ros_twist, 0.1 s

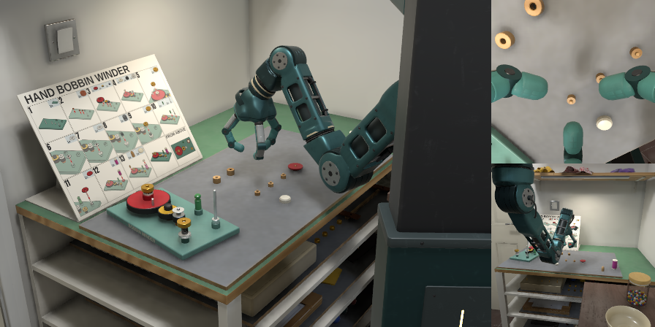R 400 335 89, 2 4 -100, -26 -96 -4, 48, tips 0 -32 136, 28 16 136, -28 16 136. Base. Camera -954 266 664, 91 6 -40, 6 -100 -2

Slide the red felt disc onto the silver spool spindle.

twist: {linear: {x: 0.158, y: -0.166, z: -0.062}, angular: {x: -0.07, y: 0.06, z: -0.38}}
gripper: {position: 0.048}
thumb: {thumb_x: 0.000, thumb_y: 0.000, thumb_z: 0.000}
index: {index_x: 0.000, index_y: 0.000, index_z: 0.000}
middle: {middle_x: 0.000, middle_y: 0.000, middle_z: 0.000}
cmd_vel: {linear: {x: 0.000, y: 0.000}, angular: {z: 0.00}}
